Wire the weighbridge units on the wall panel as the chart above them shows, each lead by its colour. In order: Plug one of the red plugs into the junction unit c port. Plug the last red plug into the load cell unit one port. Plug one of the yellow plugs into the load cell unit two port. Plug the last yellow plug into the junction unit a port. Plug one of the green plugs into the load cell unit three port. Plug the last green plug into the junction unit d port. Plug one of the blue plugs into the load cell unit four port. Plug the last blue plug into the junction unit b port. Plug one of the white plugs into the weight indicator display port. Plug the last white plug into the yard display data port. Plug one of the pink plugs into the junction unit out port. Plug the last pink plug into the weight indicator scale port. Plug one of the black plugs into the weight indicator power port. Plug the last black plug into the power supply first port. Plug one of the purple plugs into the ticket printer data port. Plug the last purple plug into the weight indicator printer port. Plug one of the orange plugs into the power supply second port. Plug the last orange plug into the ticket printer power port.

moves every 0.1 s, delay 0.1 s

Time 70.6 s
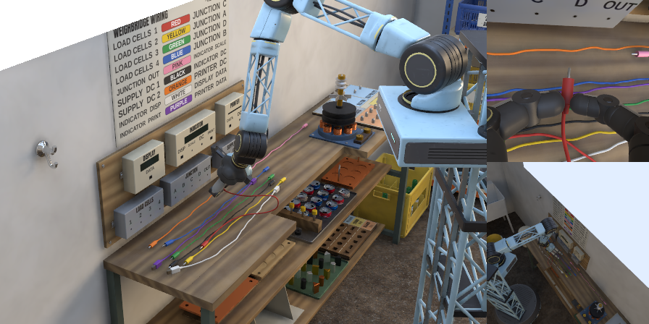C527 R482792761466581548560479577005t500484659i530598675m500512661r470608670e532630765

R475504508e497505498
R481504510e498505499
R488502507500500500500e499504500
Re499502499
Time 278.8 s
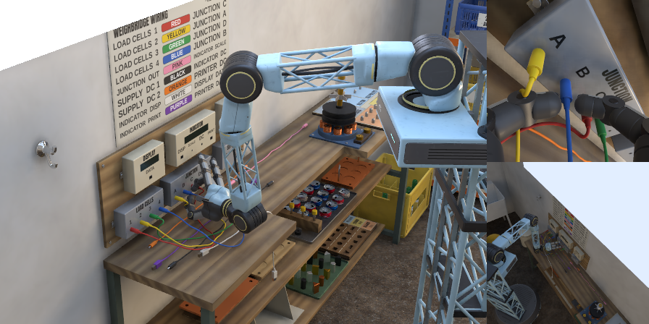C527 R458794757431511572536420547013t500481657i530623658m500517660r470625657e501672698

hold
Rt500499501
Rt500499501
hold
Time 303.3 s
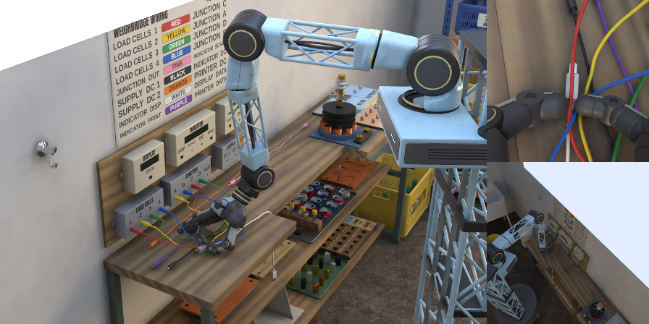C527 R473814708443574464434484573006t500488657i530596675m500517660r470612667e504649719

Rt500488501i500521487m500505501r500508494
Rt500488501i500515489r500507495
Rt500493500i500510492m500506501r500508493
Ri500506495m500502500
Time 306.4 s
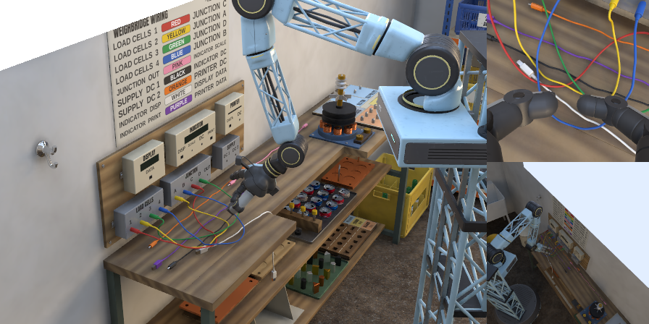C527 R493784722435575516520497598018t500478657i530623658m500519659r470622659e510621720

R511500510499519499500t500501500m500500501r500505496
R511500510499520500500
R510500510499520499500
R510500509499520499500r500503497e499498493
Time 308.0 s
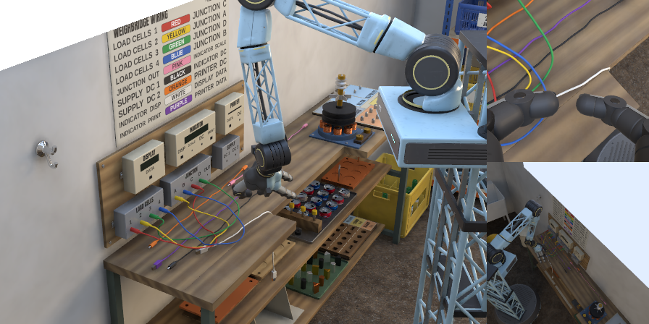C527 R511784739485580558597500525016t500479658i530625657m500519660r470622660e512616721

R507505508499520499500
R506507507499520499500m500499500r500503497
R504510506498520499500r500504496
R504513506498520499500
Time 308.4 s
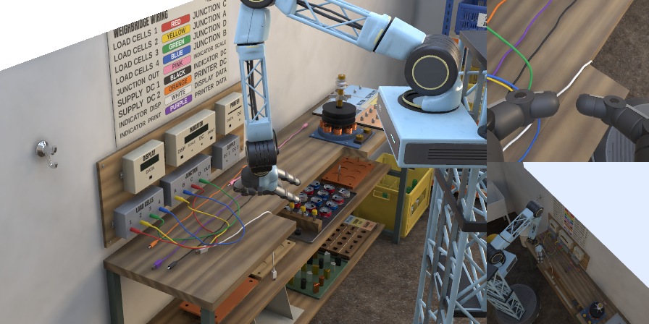C527 R514785742500581559600500501016t500479658i530625657m500518660r470622660e513617724

R502514505498520500500
R502515504499520500500
R502515503499520499500m500501500
R502515504498519499500t500501500m500499500
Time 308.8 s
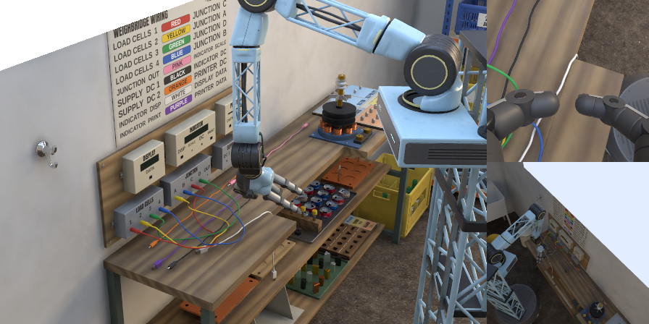C527 R516791745518582554595499469015t500479658i530625657m500518660r470621660e513622730

R502516505498519499500m500499500
R501518506498519500500m500499500
R497523507499515500500
R492527510499509500500m500501500
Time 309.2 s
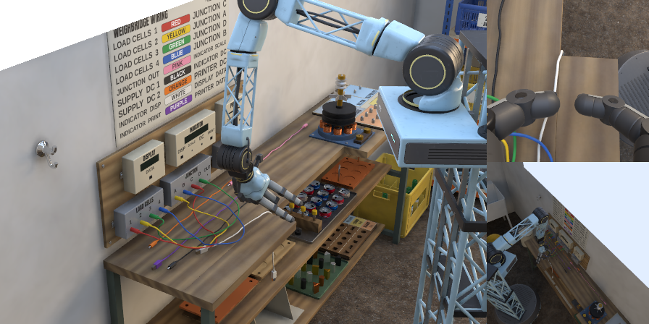C527 R517798746533583545583497445014t500480658i530625657m500517660r470621660e514630738

R491526510499504500500
R492521508
R495512505
R498505502
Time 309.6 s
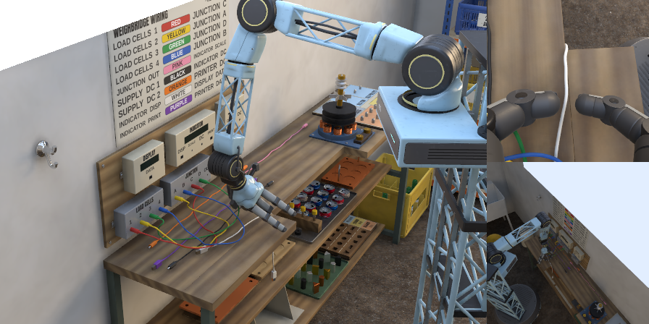C527 R513808750537583541578496437015t500480658i530625657m500518660r470621660e514640743

hold
R501500500500500500500
hold
hold
R501504499499502499500
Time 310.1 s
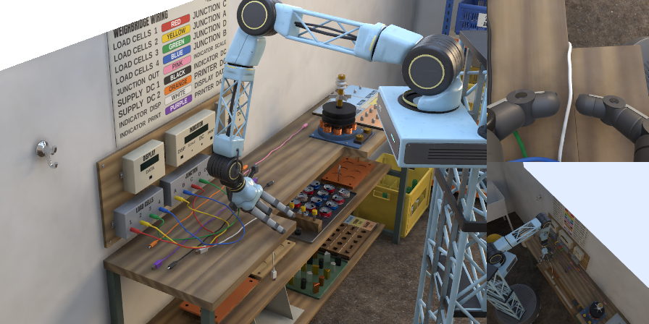C527 R513809750537583541578496438015t500480658i530625657m500518660r470621660e514642743

R502508498499504499500
R502511499499505499500
R502511499499504499500
R501510500
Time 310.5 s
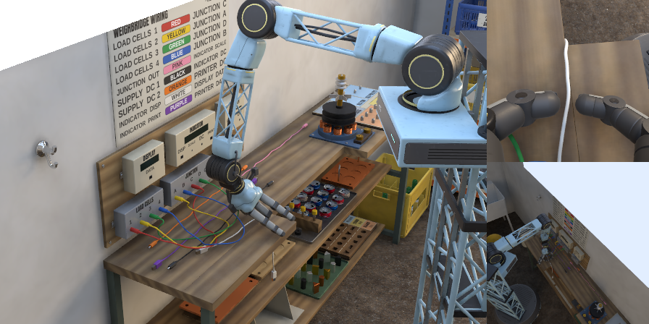C527 R514812750540583538575494434015t500480658i530625657m500518660r470621660e515645744

R500509500
hold
Rr500503498
Rr500503498
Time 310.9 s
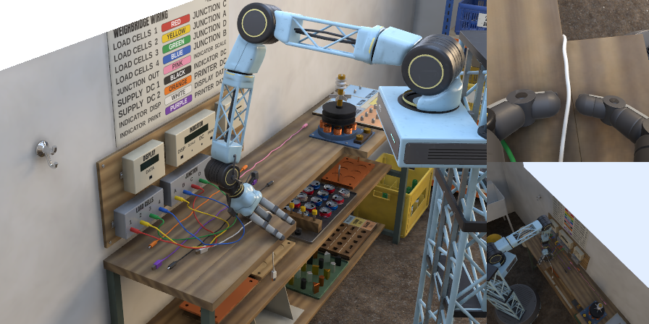C527 R514815750541583537574493433014t500480658i530625657m500518660r470622659e515648745

Rr500503497
hold
Rt500503500m500496500r500500499
Rt500505500m500495500r500501499
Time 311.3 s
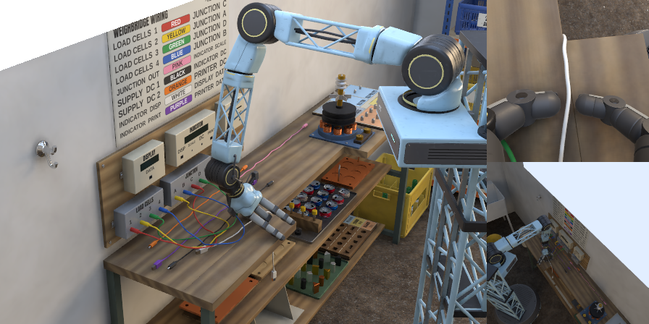C527 R514815750541583537574494433014t500480658i530625657m500518660r470624658e515648745

Rm500495500
R500501500t500504500m500495500
Rt500503500m500495500
Rt500503501m500495500
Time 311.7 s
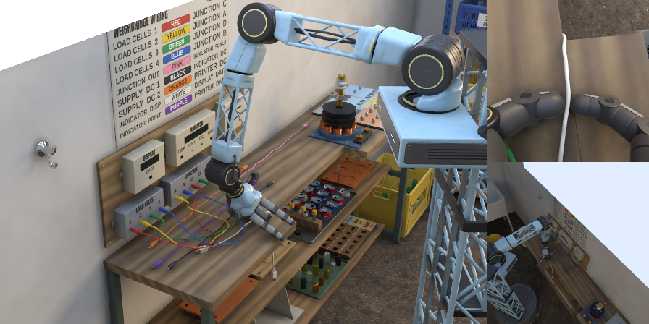C527 R514815750541583537574493433005t500485657i530625657m500513660r470623659e515648745

Rt500503501m500495500
Rt500504500m500494499
Rt500504500m500494499
Rt500502498i500499501m500495497
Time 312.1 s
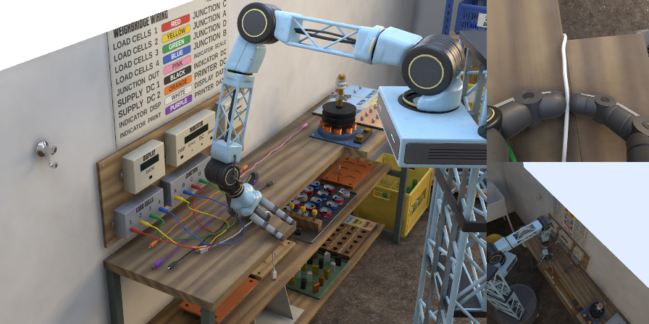C527 R514815750541583537574493433000t500487658i530625657m500510661r470623659e515648745

Rt500505497i500494505m500491494r500499501
Rt500508495i500493506m500486491r500495505
Ri500493506m500486491r500491507
Ri500492506m500486492r500491507
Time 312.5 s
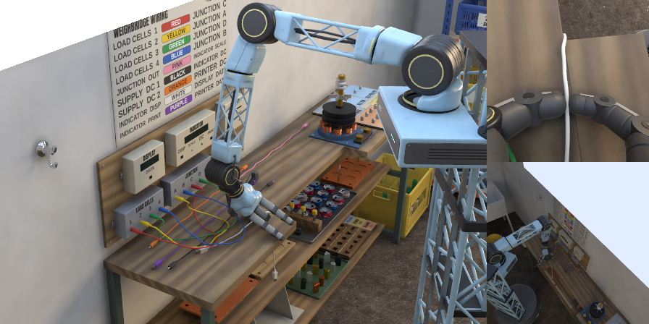C527 R514815750541583537574493433000t500487658i530621660m500509661r470622659e515648745

Ri500492506
Ri500492506
Ri500492505r500492506
Ri500492505
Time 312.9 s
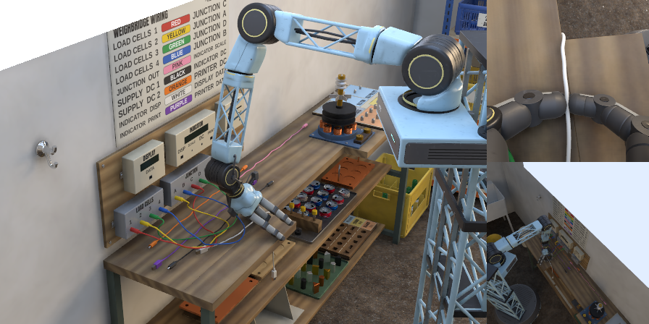C527 R514815750541584536574493433000t500487657i530612667m500509660r470620661e515649745

R499500500i500493504
R499495494500499500500i500493504
R499490487500497499500i500494503r500492506
R498487477499495499500i500495502r500492506
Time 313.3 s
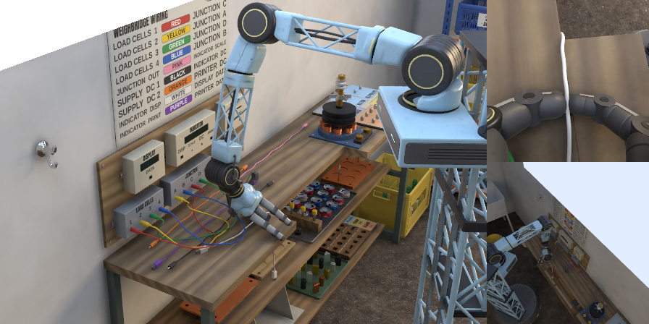C527 R514815749541584536574492434000t500487657i530603673m500509660r470618663e515648745

R499487469499493498500t500507497i500496502m500488493r500492505
R499486466498492497500t500504498i500496502m500492496r500492505
R498486466498492497500t500504499i500496502m500493497r500492505
R497486467498493497500r500492505
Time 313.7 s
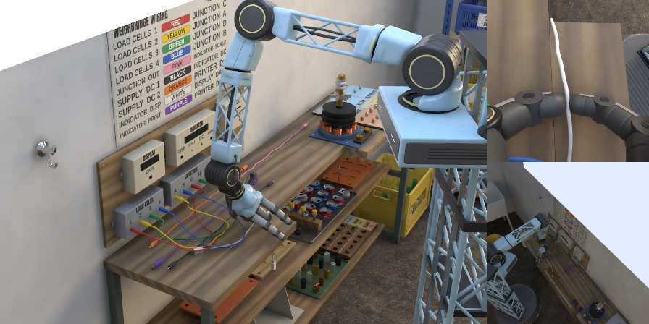C527 R514810738540583539580489441000t500487657i530597675m500509660r470607670e512644739

R496488467498494497500i500499500r500493504
R494489467499495498500r500496502
R491489467499496498500m500492496e494497484
R489489467499497499500t500504498r500499500e495498486
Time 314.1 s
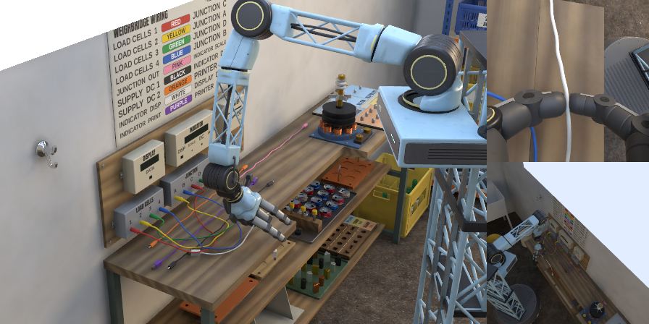C527 R512804724539583540584485449000t500487658i530595676m500509661r470599675e509640731

R486491468499498499500r500498500e495500486
R485492469r500498501e494499482
R483492469r500497501e494500482
R482492470
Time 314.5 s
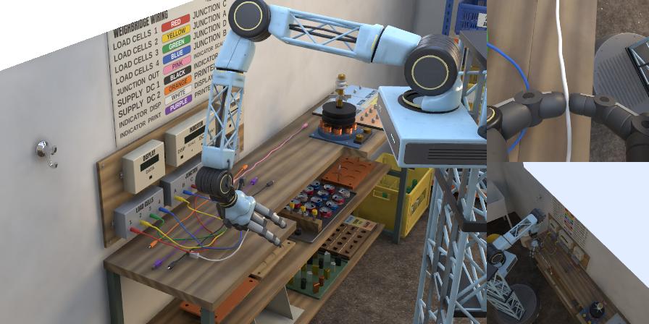C527 R507801711539583541586483452000t500487658i530595676m500509661r470597675e507640725

R483493470
R483493470
R483493469
R482494469
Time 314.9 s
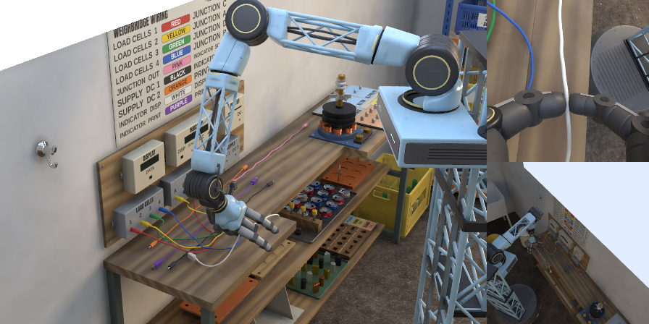C527 R500797699539583541586483451000t500487658i530595676m500509661r470595676e505640717

R483496469
R482500470
R483505470
R483511471
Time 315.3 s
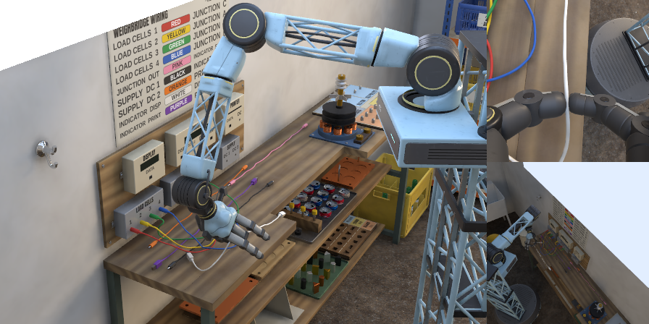C527 R493796686539583540586483451000t500487658i530595676m500509661r470595676e503642709

R484516472
R485520474
R485522476
R486522477m500492495
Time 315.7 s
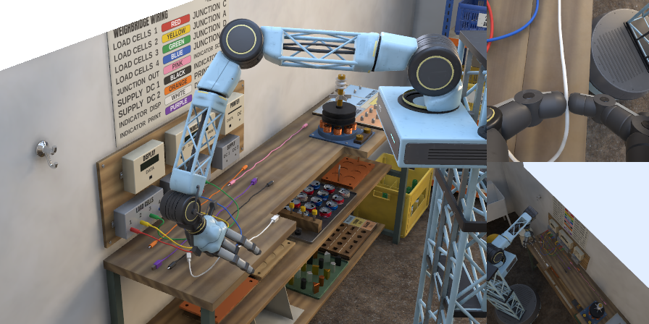C527 R486801675540582541586483451000t500487658i530595676m500509661r470595676e500651700

R486522477
R487520479
R490517483
R494510490
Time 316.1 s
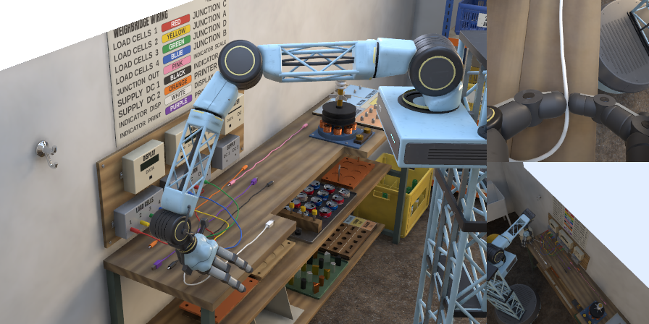C527 R481810665540582540586483451000t500487658i530595676m500509661r470595676e500663691

hold
hold
hold
hold
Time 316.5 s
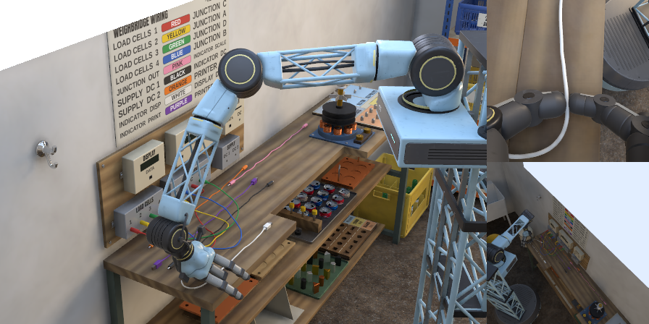C527 R479813663539583540586483451000t500487658i530595676m500509661r470595676e500666689

hold
Ri500501500m500493496r500501500
Rt500501499i500509495m500497497r500509496
Rt500496499i500520489m500504498r500520489
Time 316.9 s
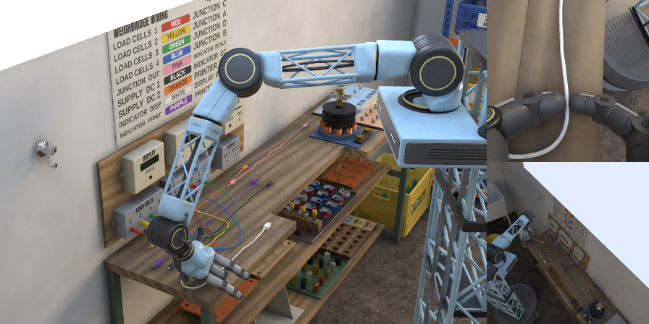C527 R479813663539583540586483452000t500487658i530595676m500509661r470595676e500666689

Rt500493500i500522486m500508499r500519489
Rt500493500m500509499r500516489
Ri500513490m500507500r500512490
Rm500503500r500510492
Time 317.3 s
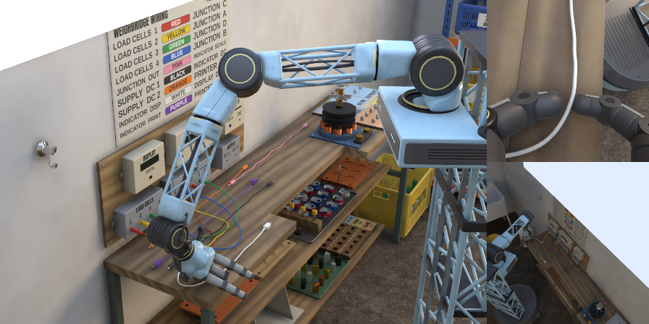C527 R479813663539583540586483452010t500482658i530616664m500515660r470615665e500666689

hold
hold
hold
R503494498t500498500m500502500
R506487497t500496500m500504500
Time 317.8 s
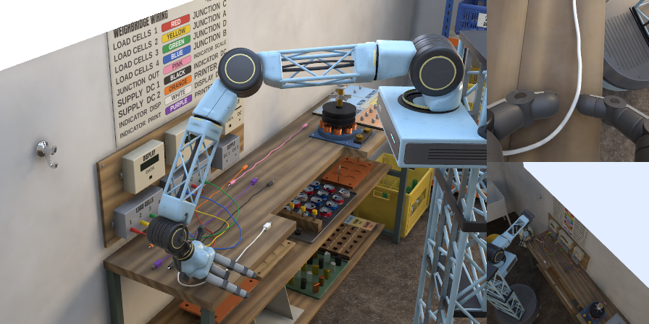C527 R479813663539583540586483452016t500480657i530625657m500518660r470625657e500666689

R505478498
R502471503501499500500
R500465513503497500500
R500463522505494501500
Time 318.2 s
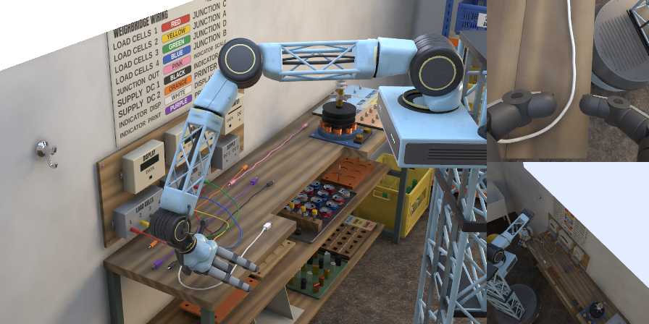C527 R481805663538583541586484452022t500476657i530625657m500522660r470625657e500658690

R500463531506492501500
R500465534506492502500
R500471530506493501500
R500479521505495501500
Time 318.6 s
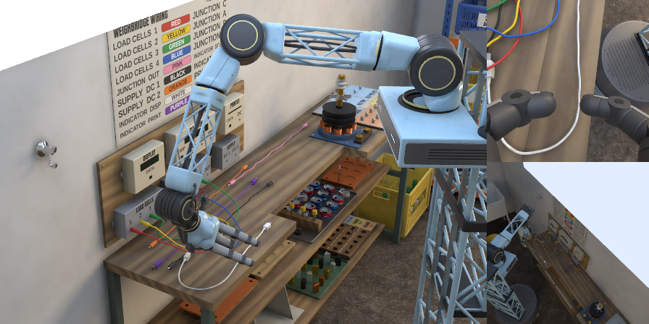C527 R481790674532580550591489460023t500476657i530625657m500522660r470625657e501643693

R501489511503497500500
hold
hold
hold
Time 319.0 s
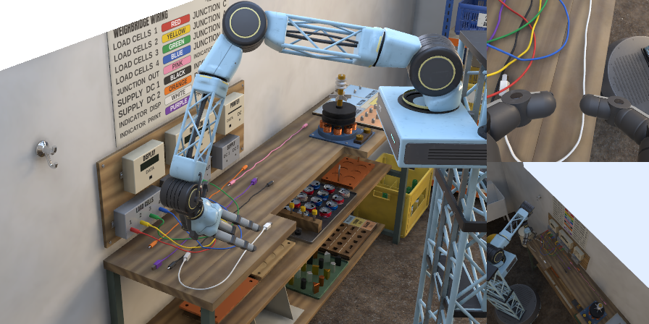C527 R481785680529579555593491464023t500476657i530625657m500522660r470625657e502636694

R507502507
R515505516501501499500
R524507527501503499500
R529509533501503499500
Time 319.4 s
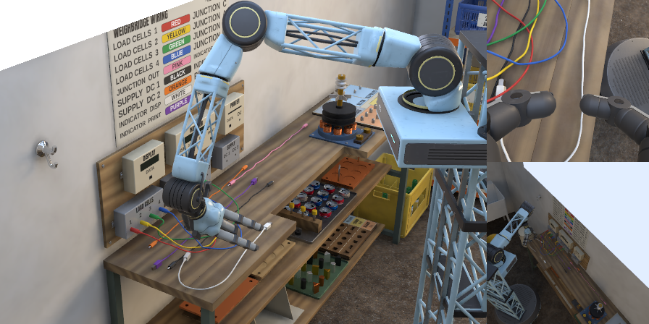C527 R483786683529578555593491464023t500476657i530625657m500522660r470625657e502636696

R532510538501503499500
R534510539500503498500m500499500
R534510540501504498500e505500530
R535510539501504498500
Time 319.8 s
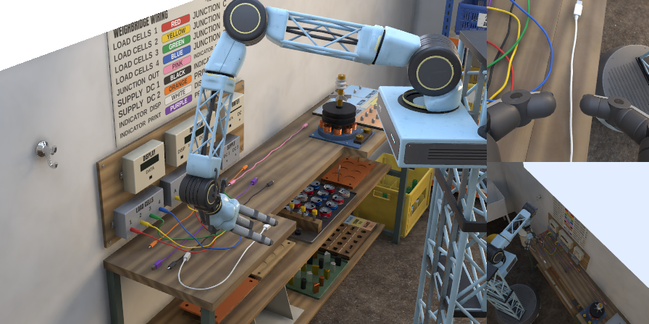C527 R496790697533577555591490460023t500476657i530625657m500522660r470625657e503635704

R535511539501504498500t500501501
R534510539501503498500
R534510538501503499500t500502499i500499501m500497499r500498501
R533510538501503499500t500501500i500499500m500499500r500499500
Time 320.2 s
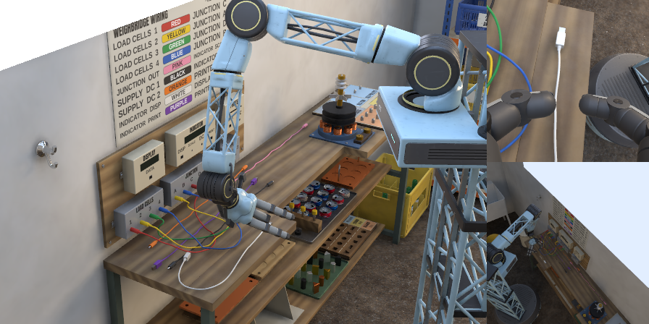C527 R510794713537575554589489455022t500476658i530625657m500521660r470625657e505636715

R530512536501503499500i500500499
R524515533501503498500i500501499m500501501r500502499
R513519528
R503522520
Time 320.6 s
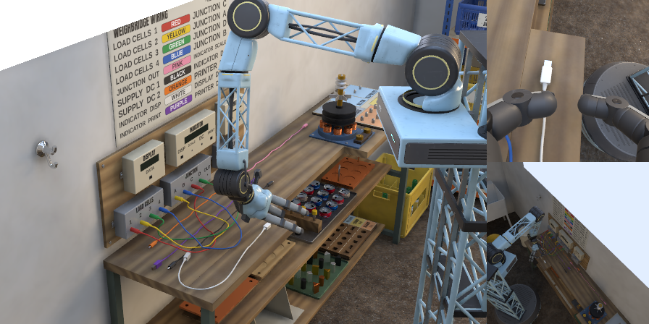C527 R522799728541574554586488451020t500477658i530624657m500520660r470624657e507638723

R496522513500501500500
R494518508
R495511505
hold
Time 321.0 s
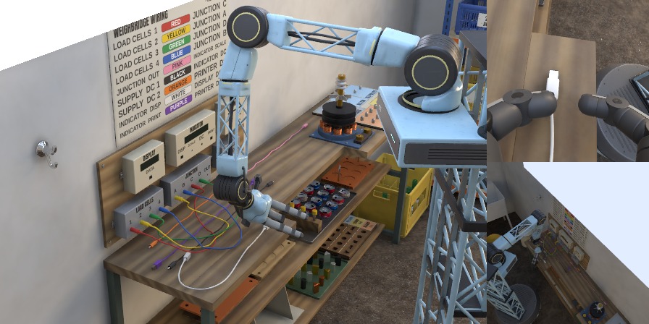C527 R521807734542573553585487449021t500477658i530625657m500521660r470624657e507646726

hold
hold
R497505503t500499500m500501500
R495510505500501501500
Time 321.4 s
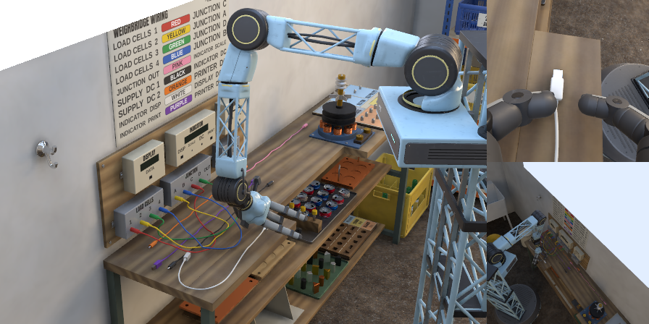C527 R521808735542573553585487450021t500477658i530625657m500521660r470624657e507647726

R495513505
R496511503
R499510501
R500509500
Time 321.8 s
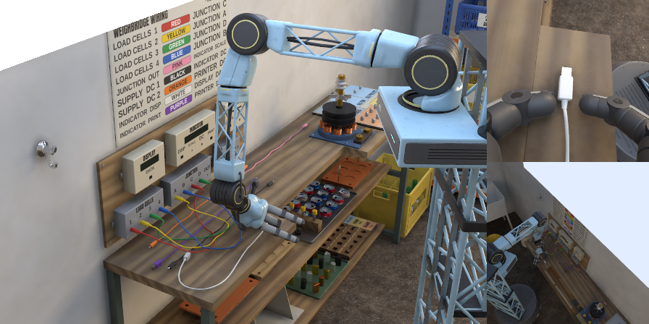C527 R519813736542574553585488449022t500476658i530625657m500522660r470624657e507651727

R500506500
R500502500
hold
hold
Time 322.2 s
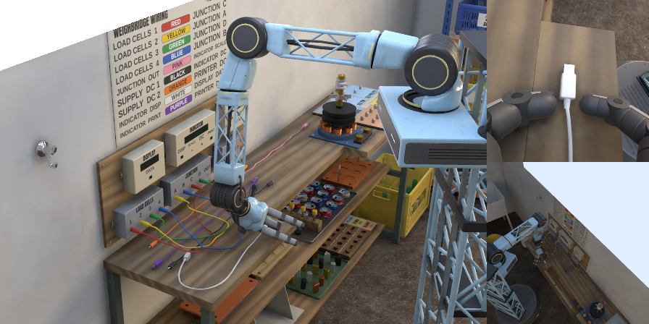C527 R519815737542574553585489449022t500477657i530625657m500522660r470624657e506653727

Rt500503501m500496500
Rt500504501m500495500
Rt500504501m500495500
Rt500504501m500495500
Rm500495500
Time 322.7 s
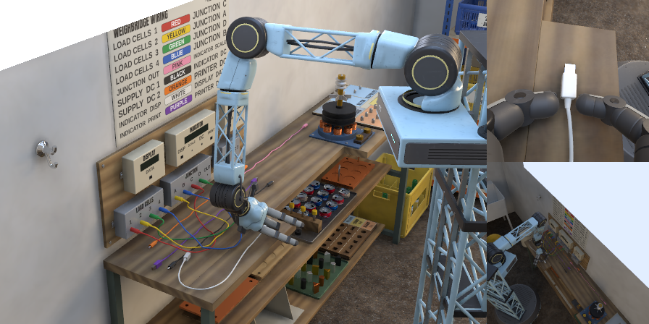C527 R519815737542574553585489449015t500480657i530625657m500517660r470624657e506653727

Rt500503501m500495500
Rt500503500m500495500
Rt500501499i500499501m500497498
Rt500505496i500495505m500490493r500497502
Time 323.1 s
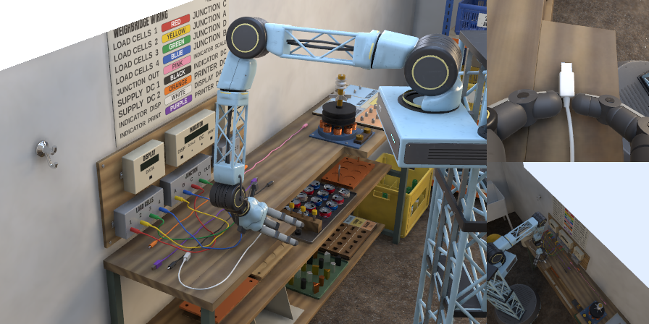C527 R518815737542574553585489449009t500482658i530625657m500514661r470624657e506653727

Rt500509494i500493506m500483488r500493506
Rt500511494i500493506m500481488r500491508
Ri500490508r500492506
Rt500512494i500493505r500494505
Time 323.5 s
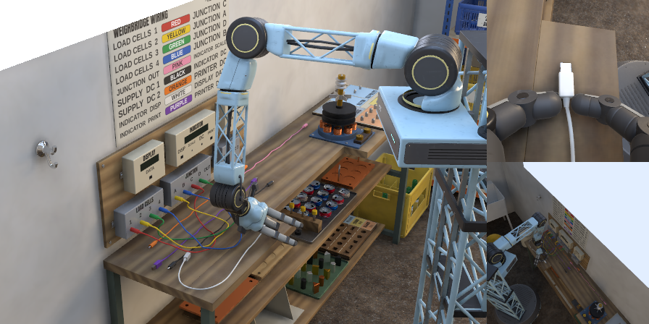C527 R519815737542574553585489449009t500482657i530617664m500513660r470616664e506653727

Ri500494504r500495504
Rr500495503
Rt500513493i500496503m500478487r500497502
R501500500t500514492i500495503m500477485r500498501
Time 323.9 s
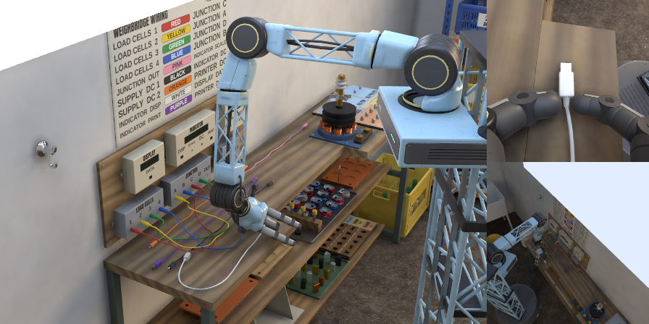C527 R519815737542574553585489449008t500482658i530609669m500513660r470609670e506653727

Rr500496502
R501499500i500499500r500497502
R501498500t500513492i500498501m500479486r500496502
R501496500i500497502m500480487r500496502
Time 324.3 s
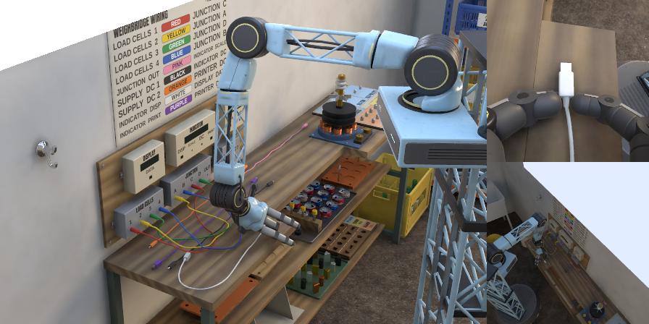C527 R519815737542574553585488449008t500482658i530604672m500513660r470605672e506653727

R501493499t500509494i500494503m500485491
R502484499t500507496i500496502m500489494r500496502
R504476501i500499500r500496502
R507470510500497500500i500498500
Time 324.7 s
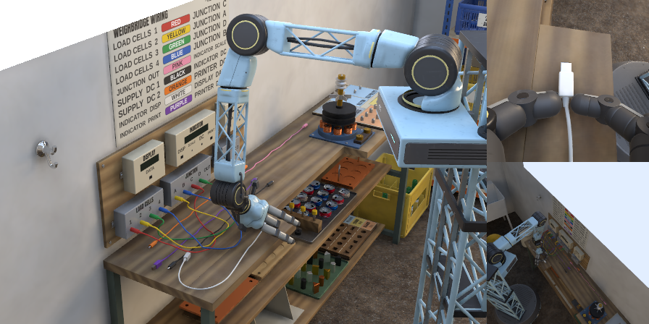C527 R519812736542574553585488449008t500481658i530599675m500513660r470601674e507650727

R510469522500494500500e509466512
R512471536499492501500i500497501
R513475545499490501500i500497502r500499500
R514476549499489500500
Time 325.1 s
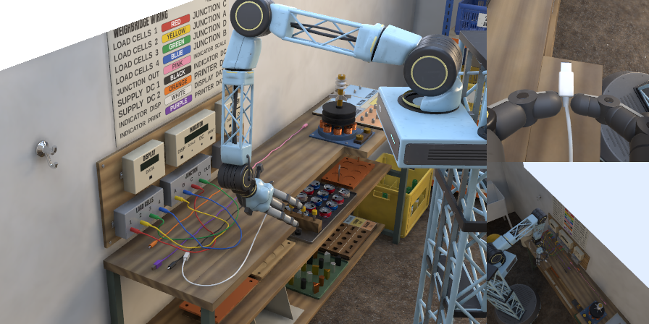C527 R523800744537575555589489455008t500481658i530597675m500513660r470598675e510637731

R514476548500488500500t500508496i500498501m500488493r500499500
R514476549500488501500t500509495m500486492r500498501
R514476549500488501500t500511494m500483490
R514475549500489501500t500509494i500499500m500486491r500498501
